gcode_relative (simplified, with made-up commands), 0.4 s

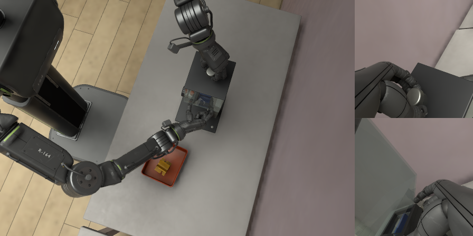R 586 76 182, -1 99 -14, 100 1 0, 45, tips 11 0 104, 13 78 105, 5 38 52, -8 36 47, -18 35 43. L 585 116 379, 0 0 -100, -91 41 0, 23, tips 13 -21 104, 20 -56 106, 5 -56 105, -9 -36 47, -18 -35 42. Base. Camera 601 -261 1251, -8 24 -97, 95 30 0

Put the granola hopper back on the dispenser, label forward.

T1 G91 G1 X-25.5 Y-52.7 Z13.1 A0.1 B-0.3 C-10.2 S60.2
T1 M100 (thumb) 0.6 -6.6 -1.0
T1 M100 (index) 0.3 7.9 -1.0
T1 M100 (middle) 0.0 -0.6 6.8
T1 M100 (ring) 0.1 -1.7 5.6
T1 M100 (little) 0.3 -1.1 3.8
T2 G91 G1 X0.1 Y-0.4 Z0.0 A0.0 B0.0 C0.0 S36.8
T2 M100 (thumb) -0.1 8.1 0.1
T2 M100 (index) 0.1 -10.3 0.2
T2 M100 (middle) 0.0 -9.0 0.1
T2 M100 (ring) 0.2 0.7 2.0
